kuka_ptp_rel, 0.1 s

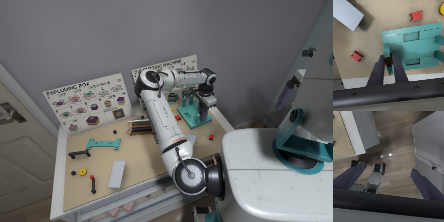R joints 122 51 -94 111 -63 102 -119, 379 -220 257, 0 0 -100, 2 -100 0, 128. L joints 112 27 -120 93 110 -70 -6, 487 139 80, 0 0 -100, 89 45 0, 21. Torso joints 350. Base. Camera -136 272 784, 68 6 -73, 3 -100 -6

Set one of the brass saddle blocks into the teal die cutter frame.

R: PTP_REL {A1 0.03, A2 0.00, A3 0.02, A4 0.06, A5 0.03, A6 0.00, A7 0.06}
L: PTP_REL {A1 -0.78, A2 -0.06, A3 -0.23, A4 0.04, A5 -0.71, A6 0.68, A7 0.28}
L: GRIP(0.3)
